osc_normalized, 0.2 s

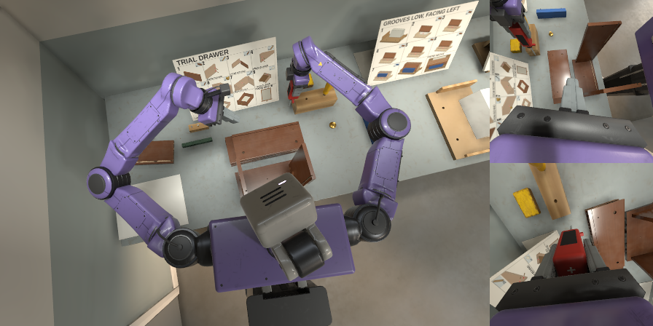R 599 -179 1070, 0 -1 -100, -100 3 0, 46. L 431 70 1230, -12 -62 -78, -98 22 -2, 0. Base. Camera 94 71 2008, 24 -2 -97, -13 -99 -1

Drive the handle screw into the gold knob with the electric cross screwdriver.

[0.000, 0.000, 0.000, 0.000, 0.000, 0.000, 0.23, 0.000, 0.000, 0.000, 0.000, 0.000, 0.000, 0.99, 0.000, 0.000, 0.000]
